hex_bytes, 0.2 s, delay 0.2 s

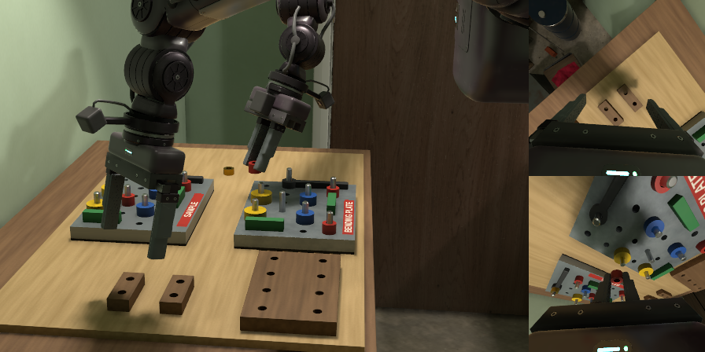R -13 420 1282, -37 89 -27, 59 0 -81, 20. L -166 403 936, -18 97 -15, -62 0 79, 110. Base. Camera 523, 0 33 94, 100 0 0

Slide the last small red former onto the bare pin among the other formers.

82B90383A8057FA7F3FFF8047FB803800800800000800800800
